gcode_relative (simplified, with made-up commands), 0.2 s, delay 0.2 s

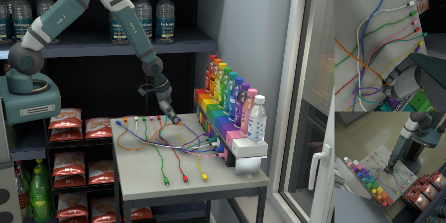R 561 -142 99, 24 -66 -71, 34 74 -58, 1, tips 16 35 124, 17 57 126, 6 45 63. Base. Camera -174 -1384 752, 45 80 -39, 87 -48 1

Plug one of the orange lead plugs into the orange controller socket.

G91 G1 X23.7 Y1.9 Z-12.2 A-0.3 B0.6 C1.8 S0.0
